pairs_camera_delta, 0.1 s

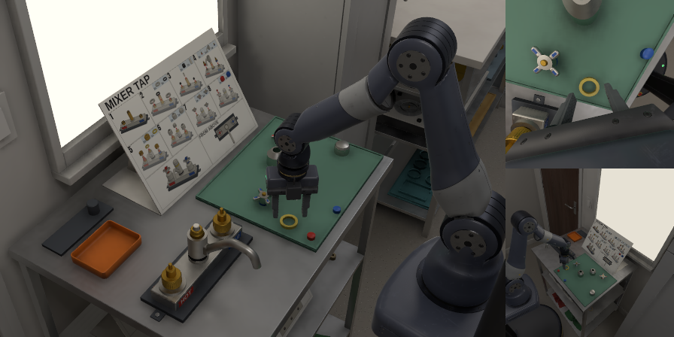R 85 98 1447, -1 76 65, 100 -4 5, 56. Base. Camera 1917, 1 -76 -65

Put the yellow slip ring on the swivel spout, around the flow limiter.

position x=-1 y=+12 z=+11 | base forward=+0 left=+0 turn_left=+0.0
